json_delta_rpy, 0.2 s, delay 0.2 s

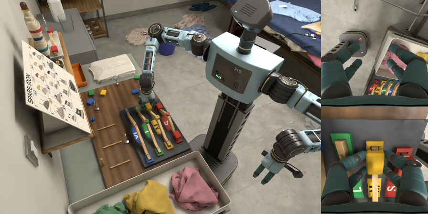R 358 -343 82, -3 0 -100, -96 28 3, 27, tips 18 -20 130, 19 23 131, -19 22 131, -19 -21 130. L 359 379 292, 0 0 -100, 100 0 0, 54, tips 18 35 131, 19 -35 131, -19 -34 131, -19 35 131. Base. Camera 922 362 1091, -46 -48 -75, -74 68 2

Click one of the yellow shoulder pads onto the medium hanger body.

{"right": {"position": {"x": -0.1, "y": 0.0, "z": -7.8}, "grip": 0.11}, "left": {"position": {"x": -0.5, "y": 0.0, "z": 0.2}, "grip": 0.49}}
